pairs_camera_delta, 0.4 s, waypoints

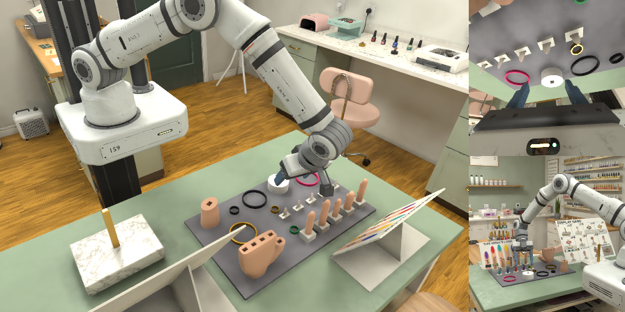R 153 57 858, -19 41 89, -93 21 -30, 73. Base. Camera 1478, 0 -81 -58

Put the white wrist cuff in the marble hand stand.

position x=-27 y=-10 z=+35 rotation rx=+0.4 ry=+13.4 rz=+9.7 | base forward=+0 left=+0 turn_left=+0.0
